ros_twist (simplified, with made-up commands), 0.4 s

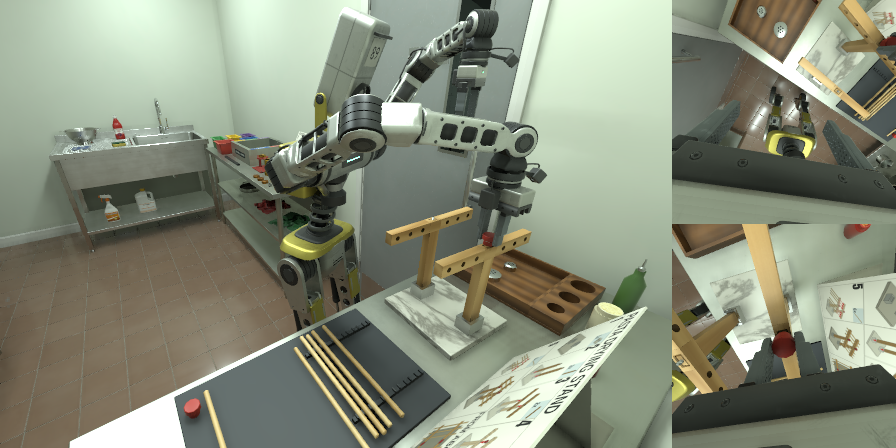R 533 -99 282, 0 0 -100, 91 -42 0, 28. L 380 136 501, 0 0 -100, 0 -100 0, 110. Base. Camera 604 -780 602, -52 73 -44, 81 58 0

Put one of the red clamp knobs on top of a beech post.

right_twist: {linear: {x: -0.002, y: 0.000, z: 0.000}, angular: {x: -0.01, y: 0.00, z: -0.11}}
right_gripper: {position: 0.000}
left_twist: {linear: {x: 0.000, y: 0.000, z: 0.000}, angular: {x: 0.00, y: 0.00, z: 0.00}}
left_gripper: {position: 0.110}
cmd_vel: {linear: {x: 0.000, y: 0.000}, angular: {z: 0.000}}
